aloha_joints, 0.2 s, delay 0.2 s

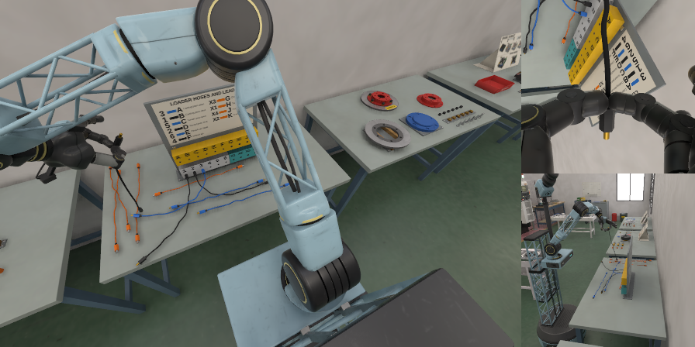R joints -2 39 78 101 -77 102 69, 572 390 505, 59 -42 -69, 79 47 38, 0, tips 0 -12 159, 30 95 176, 0 10 161, -30 94 177. Torso joints 619. Base. Camera 9 173 914, 57 -26 -78, -41 -91 0
[-0.040, 0.679, 1.357, 1.759, -1.338, 1.785, 1.202, 0.00, 0.000, -0.012, 0.159, 0.030, 0.095, 0.176, 0.000, 0.010, 0.161, -0.030, 0.094, 0.177, 0.619, 0.000, 0.000, 0.000]

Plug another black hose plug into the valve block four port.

[-0.189, 0.807, 1.295, 1.628, -1.517, 1.674, 1.021, 0.00, 0.000, 0.009, 0.144, 0.030, 0.095, 0.176, 0.000, -0.022, 0.135, -0.030, 0.094, 0.177, 0.620, 0.000, 0.000, 0.000]
